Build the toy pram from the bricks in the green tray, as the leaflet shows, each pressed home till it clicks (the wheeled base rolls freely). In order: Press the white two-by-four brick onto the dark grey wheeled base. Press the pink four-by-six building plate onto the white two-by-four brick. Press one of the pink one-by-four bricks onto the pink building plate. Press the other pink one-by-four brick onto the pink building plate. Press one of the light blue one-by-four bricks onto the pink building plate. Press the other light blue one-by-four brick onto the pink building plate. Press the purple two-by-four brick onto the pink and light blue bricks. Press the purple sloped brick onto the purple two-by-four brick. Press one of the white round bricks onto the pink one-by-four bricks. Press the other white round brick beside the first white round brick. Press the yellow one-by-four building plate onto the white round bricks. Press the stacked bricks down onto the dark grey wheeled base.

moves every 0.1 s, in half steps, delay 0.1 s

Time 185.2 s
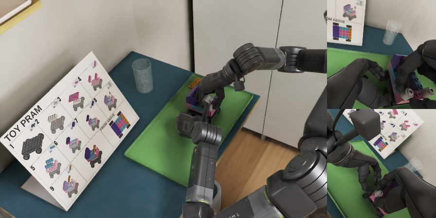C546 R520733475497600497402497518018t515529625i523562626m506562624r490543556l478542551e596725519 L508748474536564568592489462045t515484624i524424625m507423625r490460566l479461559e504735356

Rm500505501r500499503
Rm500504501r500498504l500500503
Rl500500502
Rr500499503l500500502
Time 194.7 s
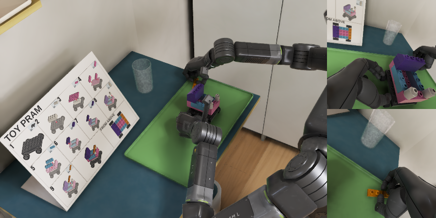C546 R510756529496600503418495557004t517533606i518561608m506543574r491540565l479539559e608727524 L508748474536564568592489462044t516483625i524423625m507423625r490460566l479461559e504735356

R501470498
R503464499 Lt494499499
R502468501
hold
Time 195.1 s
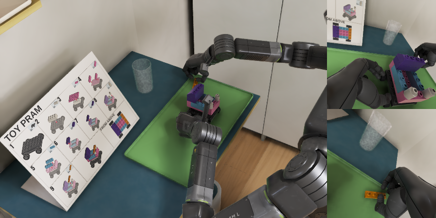C546 R510751529496600503418495557004t517533606i518561608m506543574r491540566l479539559e608725524 L508748474536564568592489462044t516483624i524423625m507423625r490460566l479461559e504735356

hold
Lt494500500
hold
R501492498500498500500
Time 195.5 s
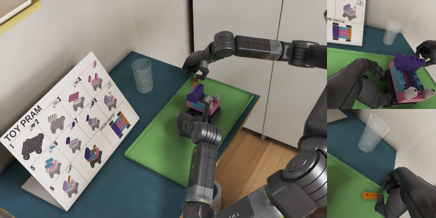C546 R510749529496600503418495557004t517533606i518561608m506543574r491540566l479539559e607724525 L508748474536564568592489462044t516482624i524424625m507423625r490460566l479461559e504735356

R501480498500492500500
R503480499500484500500
R503492499500474500500
R503502499500468500500
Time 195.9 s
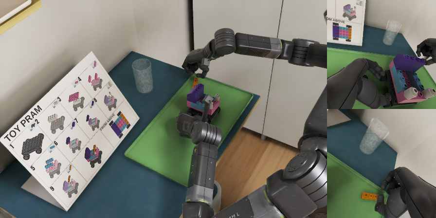C546 R510747529496600503415496552004t517533606i518561608m506543574r491540566l479539559e608723526 L508748474536564568592489462044t516483624i524423625m507423625r490460566l479461559e504735356

R502506501500466500500
R500508500500466500500
R501510498500468500500
R503508499499478502500
